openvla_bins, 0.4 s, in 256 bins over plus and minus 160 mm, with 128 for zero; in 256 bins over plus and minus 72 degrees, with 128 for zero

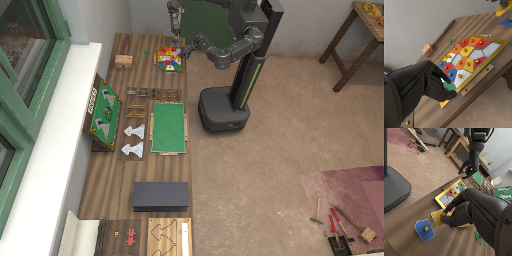R -118 -709 1910, -11 57 82, 27 81 -52, 1, tips 13 29 105, 14 48 106, 5 38 54, -9 36 48, -18 34 44. L -52 -499 1784, -13 57 82, 99 14 6, 10, tips 12 -23 105, 12 -55 106, 6 -36 62, -9 -34 56, -18 -33 50. Base. Camera 1251, 11 -57 -81

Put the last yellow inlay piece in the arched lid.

137 180 119 130 119 115 1 128 128 128 128 128 128 128 128 128 128 128 128 128 128 128 128 130 128 128 128 128 31 128 128 128 128 128 128 128 128 128 128 128 128 128 128 128 128 128 128
